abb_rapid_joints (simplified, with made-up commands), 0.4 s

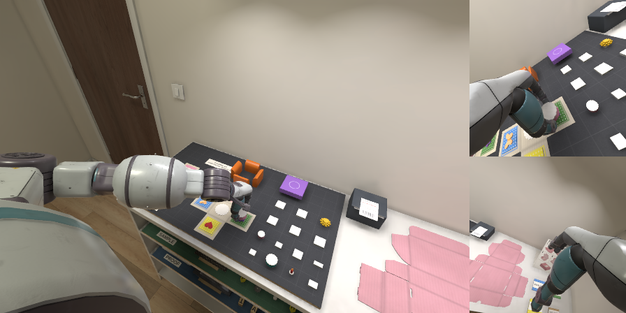R joints 80 70 -32 111 -107 94 -150, 631 -441 534, 0 0 -100, 100 0 0, 119, tips 21 -14 152, 30 130 154, 6 130 155. L joints 34 71 -45 123 28 -61 66, 559 369 71, 0 0 -100, -99 -16 0, 26, tips 21 -25 153, 22 -88 155, 9 -56 79. Torso joints 532. Base. Head 39 37. Camera 141 55 723, 62 51 -60, 63 -77 0
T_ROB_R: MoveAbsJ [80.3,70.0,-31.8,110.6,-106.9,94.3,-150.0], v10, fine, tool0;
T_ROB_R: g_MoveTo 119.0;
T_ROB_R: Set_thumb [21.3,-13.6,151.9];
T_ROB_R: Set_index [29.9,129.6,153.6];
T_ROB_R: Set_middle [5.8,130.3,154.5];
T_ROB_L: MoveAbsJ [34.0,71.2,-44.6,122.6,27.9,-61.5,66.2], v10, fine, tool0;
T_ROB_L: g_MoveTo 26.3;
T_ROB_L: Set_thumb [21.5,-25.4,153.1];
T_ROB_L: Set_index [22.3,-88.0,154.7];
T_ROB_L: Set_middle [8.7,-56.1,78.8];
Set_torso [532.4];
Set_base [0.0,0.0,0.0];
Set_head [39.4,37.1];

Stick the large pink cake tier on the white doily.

T_ROB_R: MoveAbsJ [80.3,69.9,-31.8,110.6,-107.0,94.4,-150.0], v10, fine, tool0;
T_ROB_R: Set_thumb [21.2,-13.5,151.9];
T_ROB_L: MoveAbsJ [30.0,78.2,-43.5,117.6,31.1,-49.9,64.8], v200, fine, tool0;
T_ROB_L: g_MoveTo 10.7;
T_ROB_L: Set_thumb [22.0,-35.7,151.1];
T_ROB_L: Set_index [24.1,-77.0,152.7];
T_ROB_L: Set_middle [8.7,-56.2,78.8];
Set_base [0.1,-0.2,0.0];
